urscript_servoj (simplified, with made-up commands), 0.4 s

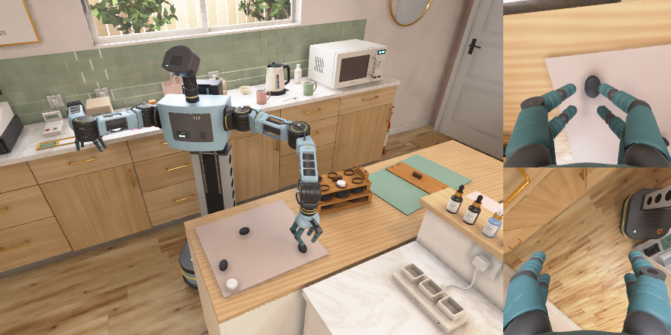R joints 98 27 84 116 83 89 -52, 79 -591 181, 0 0 -100, 0 100 0, 112, tips 19 -66 131, 19 66 131, -19 66 131, -19 -66 131. L joints 81 72 -94 68 -88 78 -67, 473 537 67, -1 -1 -100, 46 -89 0, 30, tips 19 23 131, 19 -23 131, -19 -23 131, -19 23 131. Torso joints 682. Base. Camera 1306 502 916, -83 -16 -54, -17 99 -4
right: servoj([1.7071, 0.4631, 1.4746, 2.0174, 1.4448, 1.5504, -0.9146])
right: rq_move(0)
right: set_thumb([0.019, -0.066, 0.131])
right: set_index([0.019, 0.066, 0.131])
right: set_middle([-0.019, 0.066, 0.131])
right: set_ring([-0.019, -0.066, 0.131])
left: servoj([1.4164, 1.2645, -1.6342, 1.1932, -1.5279, 1.3647, -1.1680])
left: rq_move(187)
left: set_thumb([0.019, 0.023, 0.131])
left: set_index([0.019, -0.023, 0.131])
left: set_middle([-0.019, -0.023, 0.131])
left: set_ring([-0.019, 0.023, 0.131])
set_torso([0.682])
set_base([0.000, 0.000, 0.0000])

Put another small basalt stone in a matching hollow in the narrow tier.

left: servoj([1.4111, 1.2330, -1.6351, 1.1672, -1.5313, 1.3494, -1.1615])
left: set_thumb([0.019, 0.023, 0.130])
set_base([0.000, 0.000, -0.0001])
